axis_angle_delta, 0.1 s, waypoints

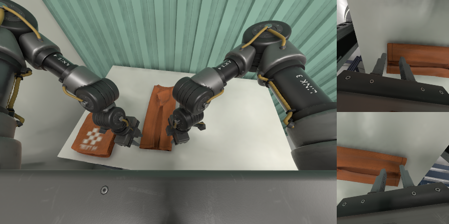R 320 -17 86, 3 21 -98, -96 -27 -9, 34. L 308 138 79, -2 -24 -97, 97 -22 4, 34. Base. Head 0 58. Camera 119 1 619, 53 0 -85, 0 -100 0

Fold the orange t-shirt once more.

right position: -1.4 0.9 -1.0; rotation: 0.15 0.29 -0.94 8.8
left position: -0.1 -0.6 -0.8; rotation: 0.01 0.24 0.97 4.1
base: 0.0 0.0 0.0
head: 0.2 0.0
